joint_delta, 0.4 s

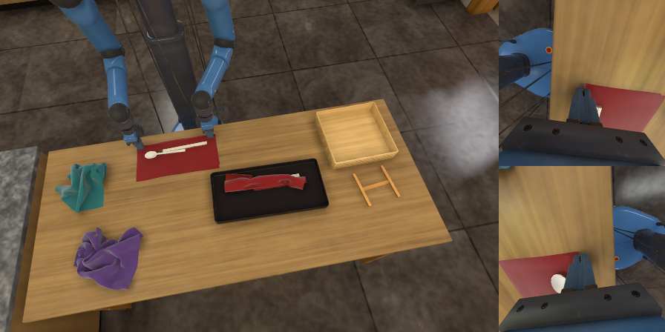R joints -5 -25 118 0 -89 -85, 296 -200 13, 7 0 -100, -100 1 -7, 2. L joints -26 -21 115 -2 -90 -65, 296 119 13, 7 0 -100, 100 -1 7, 2. Torso joints 757. Base. Camera 1028 191 1121, -44 6 -90, 18 98 -2

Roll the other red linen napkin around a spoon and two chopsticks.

R502509490501498498502 L508507492502500493502 B500500500
